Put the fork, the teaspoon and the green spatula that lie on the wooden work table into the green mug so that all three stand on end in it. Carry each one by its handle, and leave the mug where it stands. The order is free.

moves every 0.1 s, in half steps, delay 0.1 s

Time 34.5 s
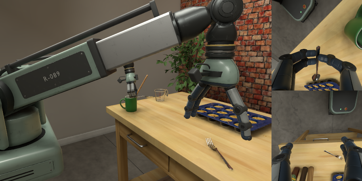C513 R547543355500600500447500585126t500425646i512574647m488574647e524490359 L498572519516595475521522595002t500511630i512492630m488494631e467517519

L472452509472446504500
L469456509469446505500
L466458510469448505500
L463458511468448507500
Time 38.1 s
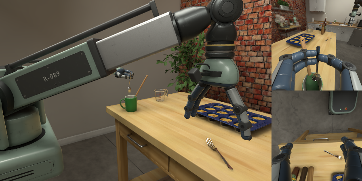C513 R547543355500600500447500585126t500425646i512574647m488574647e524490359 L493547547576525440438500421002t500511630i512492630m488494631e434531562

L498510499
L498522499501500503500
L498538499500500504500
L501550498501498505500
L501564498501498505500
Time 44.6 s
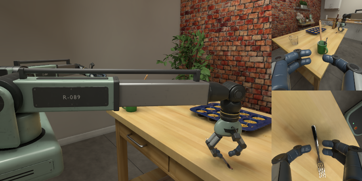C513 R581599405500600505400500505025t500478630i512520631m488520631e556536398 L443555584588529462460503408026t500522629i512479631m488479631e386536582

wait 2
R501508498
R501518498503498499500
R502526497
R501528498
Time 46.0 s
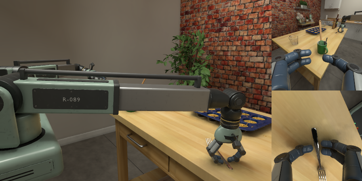C513 R581605404500600506400500504017t500483630i512517630m488517631e556541397 L443555584588529462460503408026t500522629i512479631m488479631e386536582

Rt500502500i500496501m500495500
Rt500503500i500496501m500495500
Rt500503500i500495501m500495500
Rt500504500m500495500
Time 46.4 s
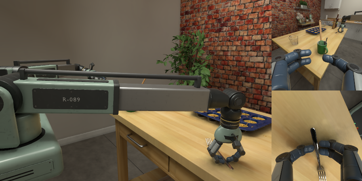C513 R581605405500600506400500504009t500486630i512512630m488512631e556541397 L443555584588529462460503408026t500522629i512479631m488479631e386536582

Rt500499500i500495501m500500499
Ri500495500
Ri500495500 L501498498
Rt500503498i500500499m500497499
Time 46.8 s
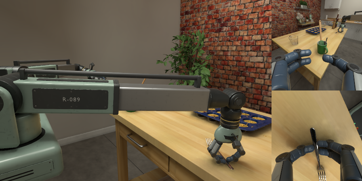C513 R581604405500600506400500504007t500485630i512508631m488511630e556541397 L443555584588529462460503408026t500522629i512479631m488479631e386536582

Rt500505498i500500499m500496499
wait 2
R498496499
R498492499
R498488499
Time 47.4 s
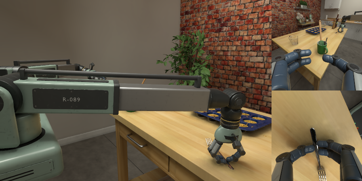C513 R581604404500600506400500504005t500487629i512508630m488510630e556541397 L443555584588529462460503408026t500522629i512479631m488479631e386536582

R500484500
R500480500i500497499m500497499
R500478500
R500476500
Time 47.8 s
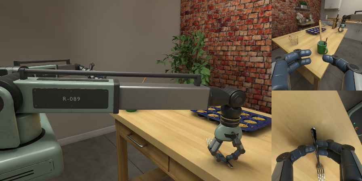C513 R581602404500600506400500504004t500488629i512508630m488509630e556539397 L443555584588529462460503408026t500522629i512479631m488479631e386536582

R501476498
R501472498
R501470498
R500466500
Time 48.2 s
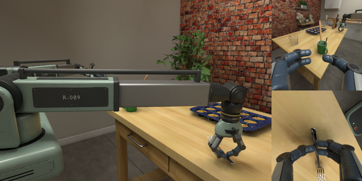C513 R581598404500600506400500504004t500488629i512508630m488509631e556535397 L443555584588529462460503408026t500522629i512479631m488479631e386536582

R500466500
R498476499
R498486499
hold
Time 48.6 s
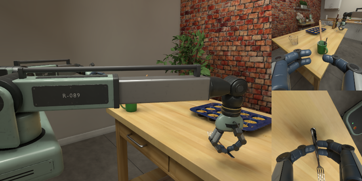C513 R581593404500600506400500504004t500488629i512508630m488509631e556532397 L443555584588529462460503408026t500522629i512479631m488479631e386536582

hold
hold
R500480500
R500458500
R498432503498498496500
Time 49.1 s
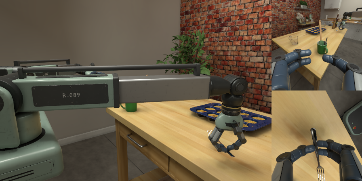C513 R581592404500600506400500504004t500488629i512508630m488509631e556531397 L444555584588529462460503408026t500522629i512479631m488479631e386536582

R492416509496496495500t500502500m500496498
R483400525492490490500
R472392539489486487500
R458394559485482482500t500504498
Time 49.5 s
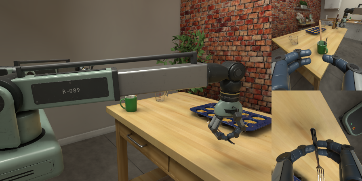C513 R580579406503600504400503502003t500487630i512507630m488508630e554520400 L444555584588529462460503408026t500522629i512479631m488479631e386536582

R447402573481480477500
R440416585479476473500t500506497i500497499m500496498
R434428591477476472500
R430438598479474473500t500507496i500496498m500495497
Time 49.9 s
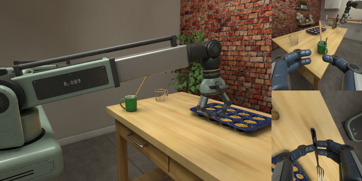C513 R571561419518598493402517487003t500487631i512507630m488508630e534504418 L443555584588529462460503408026t500522629i512479631m488479631e386536582

R428448601479474473500
R426454605479474473500
R424462606477474472500
R424466606478474470500
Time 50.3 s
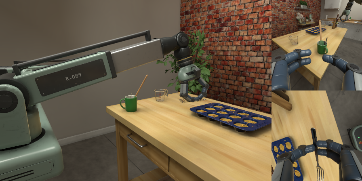C513 R559552437535592484409529470003t500488631i512507630m488508630e514501437 L443555584588529462460503408026t500522629i512479631m488479631e386536582

R424470606478474470500
R422472607480474472500
R422474607479474473500
R422476607479474473500
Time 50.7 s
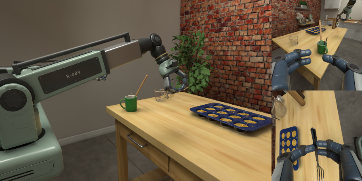C513 R547547455553582479421538452003t500488631i512507630m488508630e494502453 L443555584588529462460503408026t500522629i512479631m488479631e386536582

R424476606477474472500
R424474606477474472500
R424474606477474472500
R423476605479474473500
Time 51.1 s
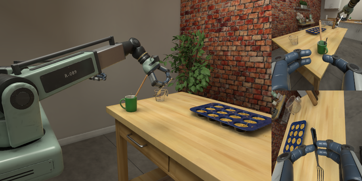C513 R535542474569569478436542435003t500488631i512507630m488508630e476506469 L443555584588529462460503408026t500522629i512479631m488479631e386536582

R423476605480474472500
R423474605480474472500
R424476606477474472500
R426476605477474472500
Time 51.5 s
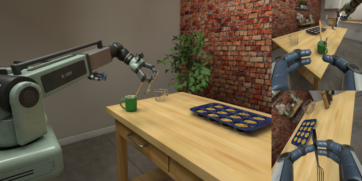C513 R523539490581556481452542423003t500488631i512507630m488508630e464508480 L443555584588529462460503408026t500522629i512479631m488479631e386536582

R426476605477474472500
R424476604479474473500
R426474605480474472500
R426474605478474470500
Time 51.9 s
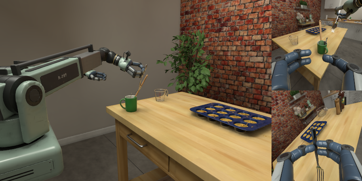C513 R509534511592538488474536410003t500488631i512507630m488508630e445514496 L443555584588529462460503408026t500522629i512479631m488479631e386536582

R426476605478474470500
R426476605480476474500
R428480604485478479500
R438492607487482483500
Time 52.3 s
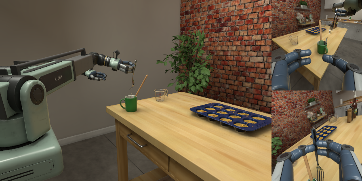C513 R498530527597523497490528404003t500488631i512507630m488508630e435518504 L443555584588529462460503408026t500522629i512479631m488479631e386536582

R452510604489486487500
R480534584493492491500
R505552557496494495500
R525554529
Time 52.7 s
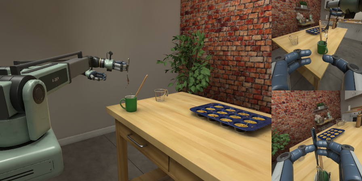C513 R490532547599514504501521402003t500487631i512507630m488507630e427525520 L443555584588529462460503408026t500522629i512479631m488479631e386536582

R529546510498498499500
R521528501
hold
R504502498
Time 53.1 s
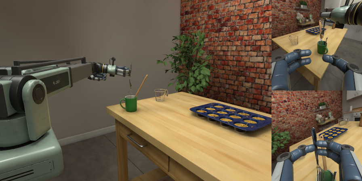C513 R494539549599513505502520402003t500487631i512507630m488507630e430531521 L443555584588529462460503408026t500522629i512479631m488479631e386536582

hold
Rt500508495i500496499
hold
hold
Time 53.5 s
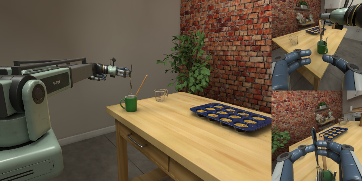C513 R494539549599513505502520402003t500488631i512507630m488508630e431531521 L443555584588529462460503408026t500522629i512479631m488479631e386536582

Rt500505496i500498499m500497498
R502498497
hold
hold
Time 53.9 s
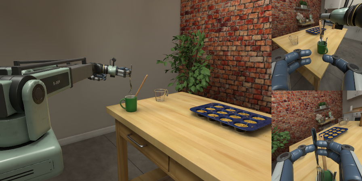C513 R494539549599513505502520402003t500488631i512507630m488508630e431531521 L443555584588529462460503408026t500522629i512479631m488479631e386536582

R505506491
R507518488497500501500
R508534491495500501500
R509548496493500503500
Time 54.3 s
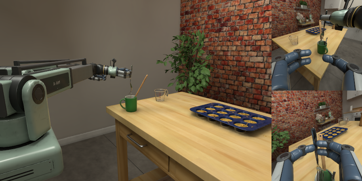C513 R495542548599514505502518402003t500488630i512507630m488508630e431533520 L443555584588529462460503408026t500522629i512479631m488479631e386536582

R506562501
R503572502
R499576502499498502500
R498574503
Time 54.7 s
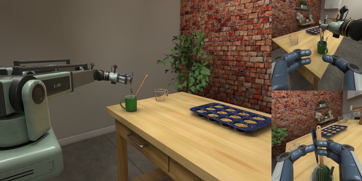C513 R495554549599515505502516401003t500488630i512507630m488508630e432542521 L443555584588529462460503408026t500522629i512479631m488479631e386536582

R496564502
R497554501500500500500i500498501
R498542499
R500532500t500503497i500499500m500498499
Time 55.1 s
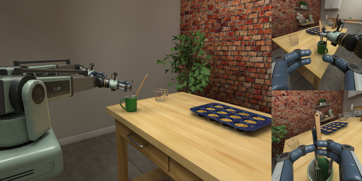C513 R494563549599515505503516401003t500487631i512507631m488507630e431550521 L443555584588529462460503408026t500522629i512479631m488479631e386536582

R500524500t500502499m500499500
R503512499t500499500i500501499m500501500
Rt500497500i500503499m500504500
Rt500495500i500506500m500506500
